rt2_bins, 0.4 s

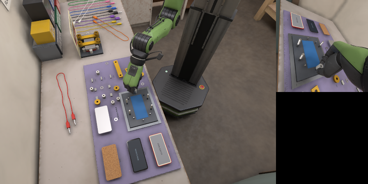R 608 -135 61, 0 0 -100, 100 6 0, 3, tips 16 33 124, 16 58 125, 6 44 66, -10 42 59. Base. Camera 953 80 728, -44 -25 -86, -50 87 1

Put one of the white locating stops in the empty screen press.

0 127 128 126 128 128 128 255 128 128 128 128 128 128 128 128 128 128 128 128 128 128 128
